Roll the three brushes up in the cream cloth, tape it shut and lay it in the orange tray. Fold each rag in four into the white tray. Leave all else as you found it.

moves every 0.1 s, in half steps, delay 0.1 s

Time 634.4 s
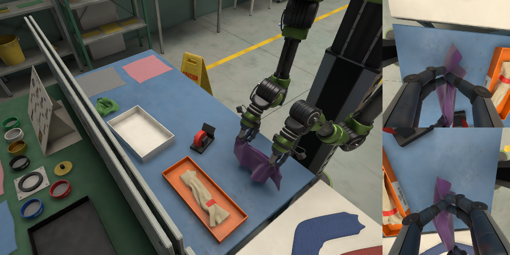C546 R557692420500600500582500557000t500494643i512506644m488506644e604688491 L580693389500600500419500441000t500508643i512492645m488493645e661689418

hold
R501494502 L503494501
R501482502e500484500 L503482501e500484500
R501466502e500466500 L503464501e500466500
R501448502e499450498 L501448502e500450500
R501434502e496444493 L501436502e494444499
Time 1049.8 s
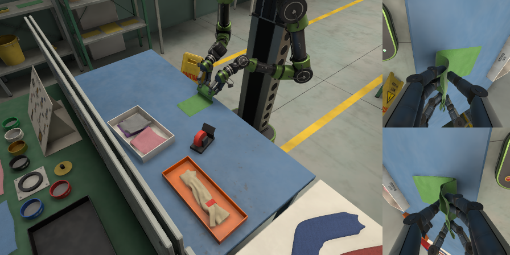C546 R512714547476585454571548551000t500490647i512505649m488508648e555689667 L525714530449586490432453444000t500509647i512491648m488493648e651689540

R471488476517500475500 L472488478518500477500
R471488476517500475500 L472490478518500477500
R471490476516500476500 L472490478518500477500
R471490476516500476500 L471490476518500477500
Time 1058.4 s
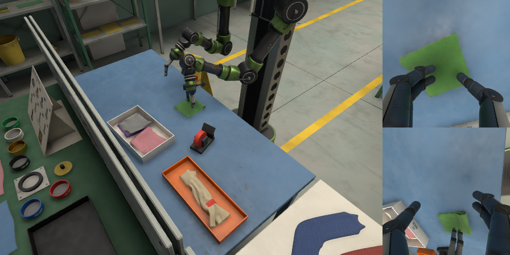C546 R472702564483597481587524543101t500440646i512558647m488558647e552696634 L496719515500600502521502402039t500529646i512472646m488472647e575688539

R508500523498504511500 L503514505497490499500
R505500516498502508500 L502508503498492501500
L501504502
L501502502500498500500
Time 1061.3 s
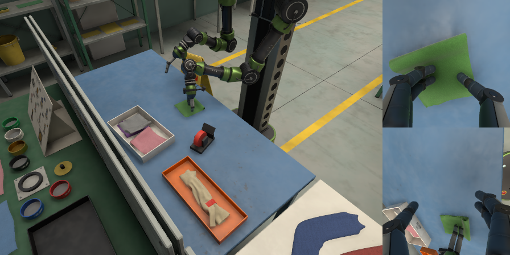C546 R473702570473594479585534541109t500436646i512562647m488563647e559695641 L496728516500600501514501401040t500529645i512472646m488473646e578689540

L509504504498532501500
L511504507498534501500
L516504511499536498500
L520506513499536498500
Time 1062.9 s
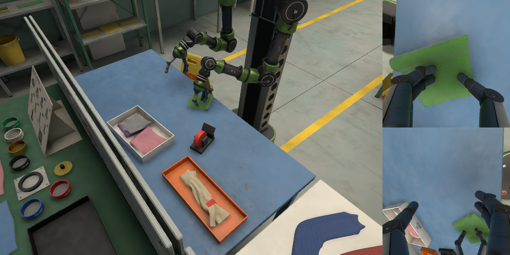C546 R473702570473594479585534541109t500436646i512562647m488563647e559695641 L509727526500600500435500424040t500529645i512473647m488472647e604696542

L534504524500536500500
L534504524500534500500t500499501i500497501
L531504523500534500500
L529506520500532500500
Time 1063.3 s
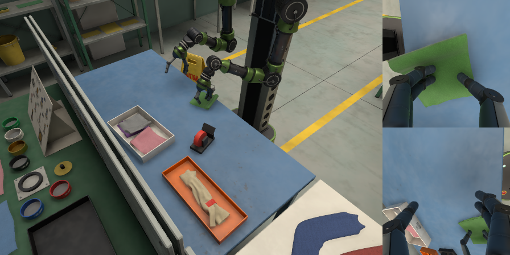C546 R473702569473594479585534541109t500436646i512562647m488563647e559695641 L515727530500600500419500442040t500529646i512472646m488473647e612696542

L525506517500530500500m500497500
L524506516500528500500m500497500
L520506513500526500500t500500499
L518504510500524500500
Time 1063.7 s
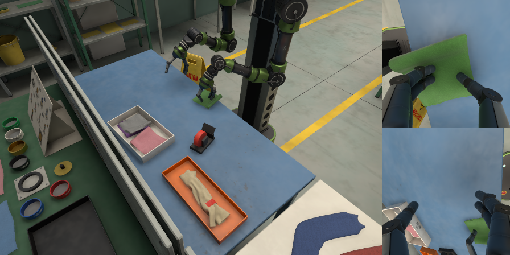C546 R473702569473594479585534541109t500436646i512562647m488563647e559695641 L519727533500600500410500457040t500529646i512472647m488472647e617696543

L514504508500522500500
L510504505500516500500t500501500
L507504503500510500500
hold
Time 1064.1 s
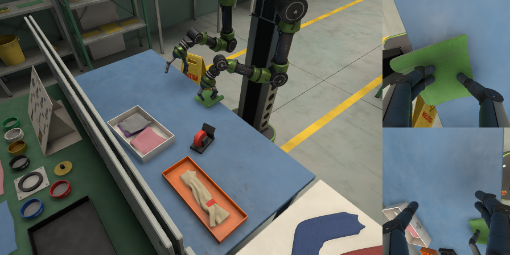C546 R473702569473594479585534541109t500436646i512562647m488563647e559695641 L521727535500600500405500469040t500529645i512472647m488471646e620696543

hold
hold
L506500501t500501500
L506494501499498503500t500503500i500496500m500497500
L508484502497494507500
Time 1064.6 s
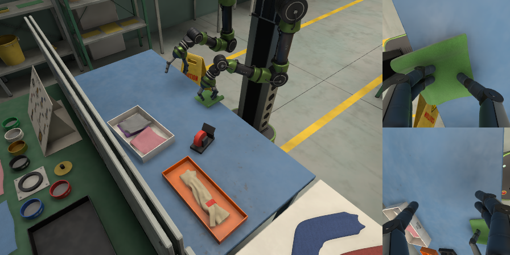C546 R473702569473594479585534541109t500436646i512562647m488563647e559695641 L521727535500600500404500471041t500529645i512472647m488471646e620696543

L509472504496492512500t500503500i500495500m500496500
L511462507494490516500i500498500m500499500
L516460511491488520500t500502500m500499500
L520466513489486524500
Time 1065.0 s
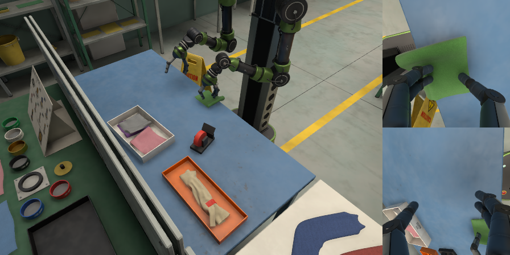C546 R473702569473594479585534541109t500436646i512562647m488563647e559695641 L522724535495600498406494467048t500532645i512467647m488468647e623696543

L522472517488486526500t500502500m500499500
L524478520487486527500
L526482522485486528500t500502500i500498500m500498500
L527486523485484528500
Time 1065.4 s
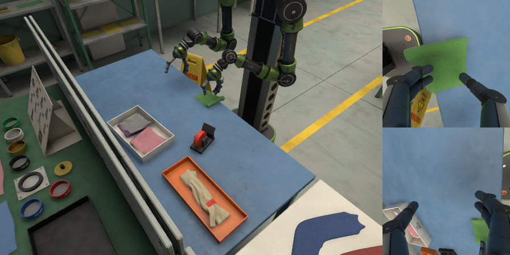C546 R473702569473594479585534541109t500436646i512562647m488563647e559695641 L525718538481598490411478460050t500534645i512467647m488467647e633695540

L526486526486484530500t500502500i500497500m500498500
R500500500 L526490526484486531500t500502500i500498500m500498500
L525494524484486531500t500502500i500498500m500498500
L527500523483488530500t500502500
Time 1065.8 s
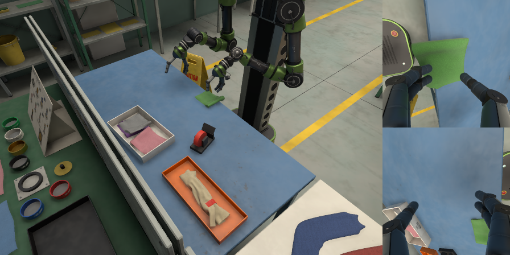C546 R473702569473594479585534541109t500436646i512562647m488563647e559695641 L529716542466592479420460455053t500536645i512465647m488465646e641692533

L527504523483488530500t500502500m500498500
L525510524482488531500i500499500
L524516523480490529500i500499500
L523522521480490529500t500501500m500499500
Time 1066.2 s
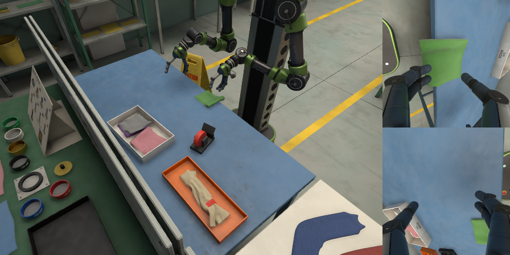C546 R473702569473594479585534541109t500436646i512562647m488563647e559695641 L533716545452581467432442455057t500538645i512464647m488464646e642690524

L522526519480492529500t500501500i500498500m500499500
L519530519479492527500
L518534517481494526500m500499500
L513540513483494522500
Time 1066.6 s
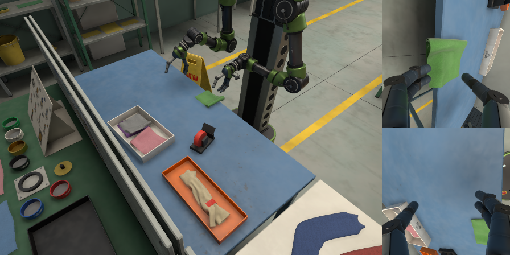C546 R473702569473594479585534541109t500436646i512562647m488563647e559695641 L536720548441567455446426460059t500538645i512463647m488463646e638690518

L509544511486494519500
L504544507488496515500
L502542503490496514500
L500534500
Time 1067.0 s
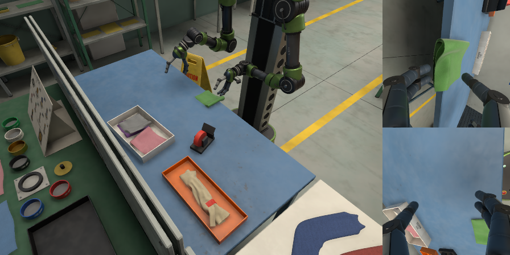C546 R473702569473594479585534541109t500436646i512562647m488563647e559695641 L538727550435555447457417465059t500538645i512462647m488463646e633692519

L500524500496498505500
hold
hold
hold
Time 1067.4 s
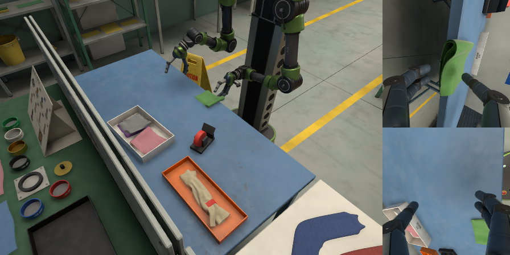C546 R473702569473594479585534541109t500436646i512562647m488563647e559695641 L537732550434551445461414468059t500538645i512462647m488463646e631693521

L499502498
L498504497
L493508493
L489512490498500501500
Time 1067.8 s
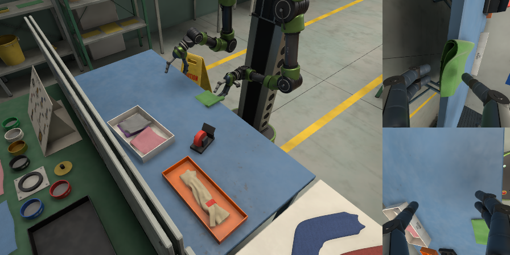C546 R473702569473594479585534541109t500436646i512562647m488563647e559695641 L537732550434551445461414468059t500538645i512462647m488463646e631693521

L486516485
L482516483
L480512480
L476508480
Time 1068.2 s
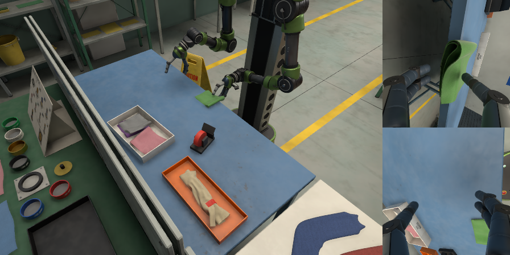C546 R473702569473594479585534541109t500436646i512562647m488563647e559695641 L534735547434550444461413468059t500538645i512462647m488463646e632693523

L474504478
L473500479501500502500
L477498482
L479496485
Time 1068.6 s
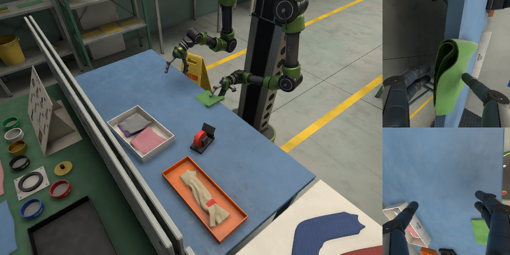C546 R473702569473594479585534541109t500436646i512562647m488563647e559695641 L530736543434550444462413468059t500538645i512462647m488463646e633693525

L490494492t500495500i500504500m500504500
L500492500t500497500i500503500m500503500
L511490510t500499500i500501500m500501500
L517490513t500495499i500505499m500504499
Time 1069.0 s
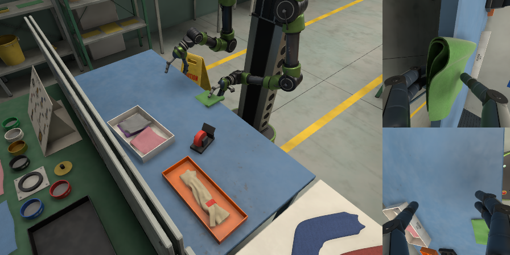C546 R473702569473594479585534541109t500436646i512562647m488563647e559695641 L528735542434550444462413468054t500536645i512464647m488465646e634693526

L516490511t500497500i500503500m500503500
L514492510t500495500i500505500m500505500
L510492508t500496501i500504501m500504501
L509492506t500496500i500505500m500504500
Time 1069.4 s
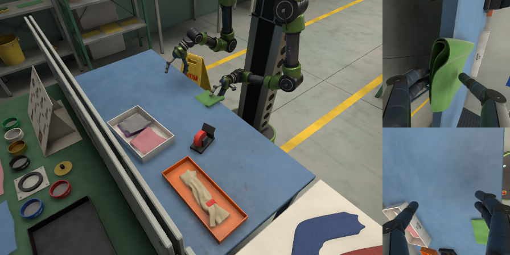C546 R473702569473594479585534541109t500436646i512562647m488563647e559695641 L530733544433550444462413468047t500532645i512468646m488468646e634693525

L508492505t500495500i500505500m500505500
L505494504t500495500i500505500m500505500
L505494504t500495500i500505500m500505500
Lt500495500i500505500m500505500
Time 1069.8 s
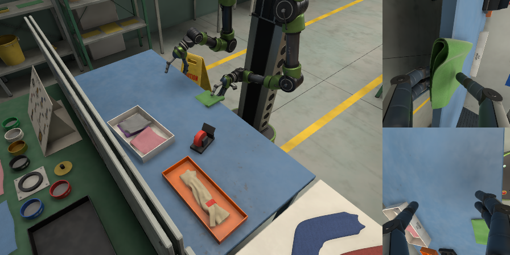C546 R473702569473594479585534541109t500436646i512562647m488563647e559695641 L531732545433550444462413468036t500526645i512474647m488474646e634693524

L504496502t500495500i500505500m500505500
L504496502t500495500i500505500m500505500
L505494504t500495500i500505500m500505500
Lt500495500i500505500m500505500
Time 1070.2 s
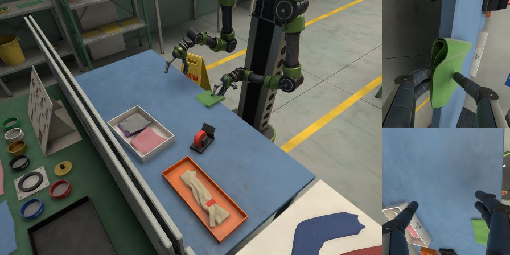C546 R473702569473594479585534541109t500436646i512562647m488563647e559695641 L532731545433550444462413468024t500521645i512479647m488479646e633693524

L505496504t500495500i500505500m500505500
Lt500496500i500505500m500505500
L505496504t500495500i500505500m500505500
Lt500495500i500505500m500505500
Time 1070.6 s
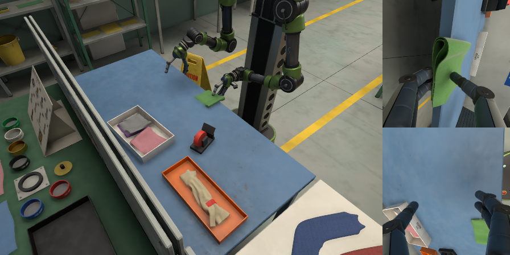C546 R473702569473594479585534541109t500436646i512562647m488563647e559695641 L532731545433550444462413468015t500516645i512484647m488484646e633692523

Lt500495500i500505500m500505500
L504498502t500495500i500505500m500505500
Lt500495500i500505500m500505500
Lt500495500i500506500m500505500
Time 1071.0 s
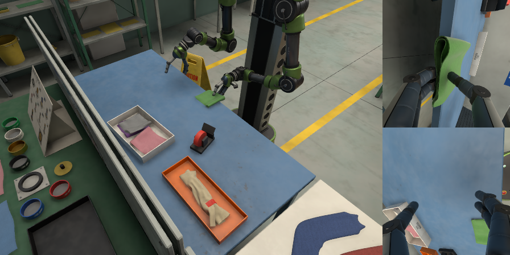C546 R473702569473594479585534541109t500436646i512562647m488563647e559695641 L533731546433550444462413468004t500511646i512489647m488489647e633692523

Lt500494500i500506500m500506500
L501500502t500498499i500507499m500507499
Li500508499m500508499
Lt500498498i500508498m500509498
Lt500488495i500508496m500507496
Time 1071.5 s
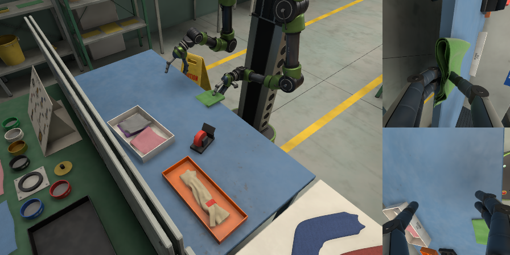C546 R473702569473594479585534541109t500436646i512562647m488563647e559695641 L533730546433550444462413468002t500511647i512493648m488492648e633692523

Lt500481492i500511494m500511494
Lt500476489i500514492m500514492
hold
hold
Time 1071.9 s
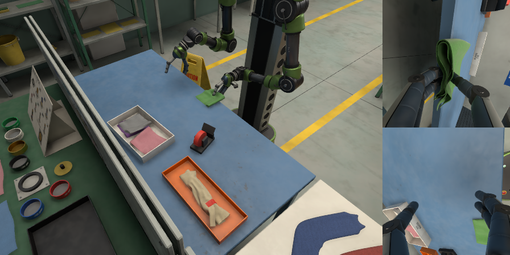C546 R473702569473594479585534541109t500436646i512562647m488563647e559695641 L533730546433550444462413468000t500510647i512494648m488493648e633692523

hold
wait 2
L500492500
L499482498
L497462495
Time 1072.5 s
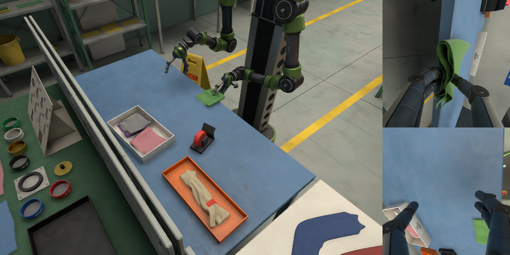C546 R473702569473594479585534541109t500436646i512562647m488563647e559695641 L533730546433550444462413468000t500510647i512494647m488493648e633692523

L496444493501500497500
L493424488502498496500
L488414484502498496500
L483408480502498496500
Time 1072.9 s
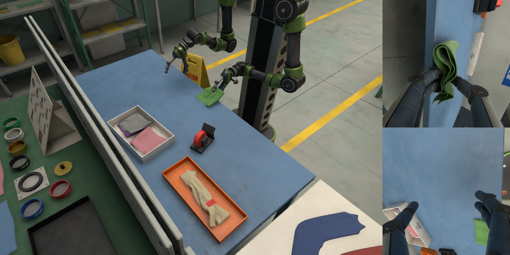C546 R473702569473594479585534541109t500436646i512562647m488563647e559695641 L532720545435552445460414467000t500508646i512495647m488493647e635692522

L477408474504498495500
L471412469504498495500
L468416464506498494500
L462422458504498495500
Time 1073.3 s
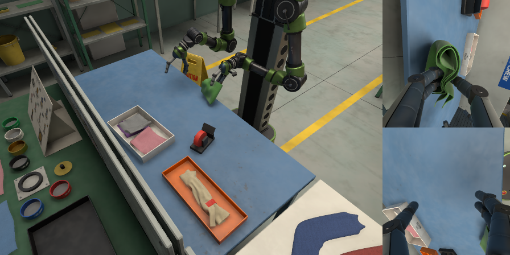C546 R473702569473594479585534541109t500436646i512562647m488563647e559695641 L528705540437555445458417464000t500508646i512495647m488493647e638691524

L458428453505498497500
L452438447505496497500
L449446442504498495500
L445452440504498495500
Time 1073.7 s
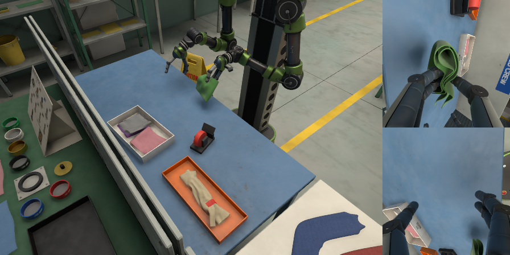C546 R473702569473594479585534541109t500436646i512562647m488563647e559695641 L520694532440559446456420460000t500508646i512495647m488493647e638693530

L443456436504498495500
L439464434505498497500
L438468432505498497500
L436474432
